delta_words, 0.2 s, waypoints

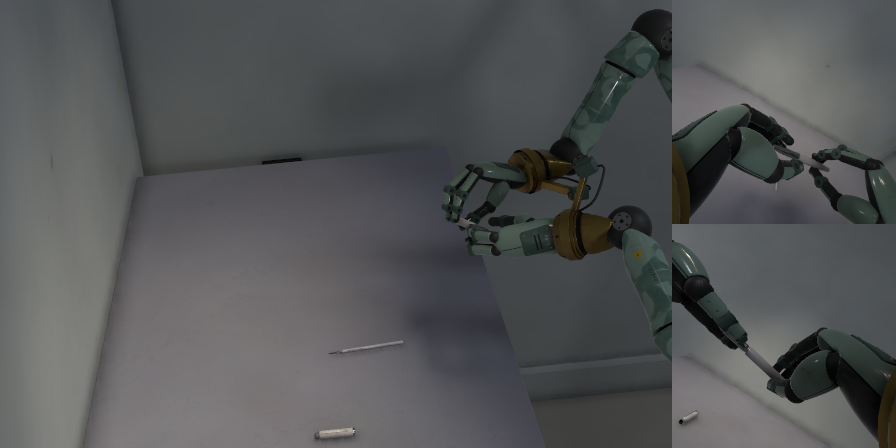R 110 788 1350, -63 61 -49, -65 -75 -9, 5, tips 13 30 104, 18 48 105, 3 48 105. L 138 770 1292, -45 27 85, 86 -12 49, 20, tips 12 -23 104, 17 -56 106, 4 -56 105. Camera 1022, -4 50 86, 100 8 0

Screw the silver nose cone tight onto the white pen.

R left 2 up 1 ccw 3 tipleft 1 close 5t501512496i500493497m500496498 L right 0 tipaway 1 ccw 1 tipleft 1 close 1t500500500i500500500m500500500
